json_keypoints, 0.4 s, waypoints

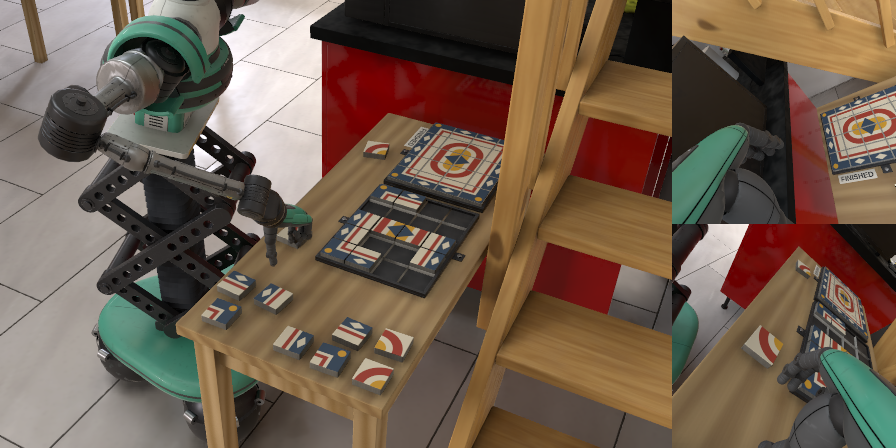R 335 -355 58, 1 0 -100, 38 92 0, 63, tips 15 8 125, 24 85 126, 7 86 126, -10 40 66, -21 39 60. L 478 275 382, 0 0 -100, -100 0 0, 96, tips 15 12 123, 21 -106 124, 4 -106 125, -13 -107 122, -28 -104 102. Camera 624 -1619 1081, -12 79 -60, 99 15 1
{"right": {"points": [334.0, -354.5, 178.3, 319.6, -392.8, 58.2, 351.1, -316.3, 58.5], "thumb": [15.0, 7.7, 124.7], "index": [24.1, 85.1, 125.5], "middle": [6.7, 85.7, 125.8], "ring": [-9.6, 40.4, 65.9], "little": [-21.1, 38.8, 60.0]}, "left": {"points": [478.3, 275.5, 501.7, 420.0, 275.3, 381.8, 536.0, 275.2, 381.6], "thumb": [15.1, 12.0, 123.1], "index": [21.1, -105.7, 124.2], "middle": [4.0, -106.2, 125.3], "ring": [-12.5, -106.9, 121.5], "little": [-28.1, -104.4, 102.2]}}

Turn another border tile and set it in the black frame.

{"right": {"points": [249.4, -423.4, 159.3, 233.2, -461.5, 39.3, 266.0, -385.8, 39.3], "thumb": [14.8, 7.8, 124.7], "index": [24.1, 85.0, 125.5], "middle": [6.7, 85.9, 125.8], "ring": [-9.7, 40.4, 66.0], "little": [-20.8, 38.7, 60.0]}, "left": {"points": [478.5, 275.4, 502.2, 420.3, 275.2, 382.3, 536.3, 275.2, 382.1]}}
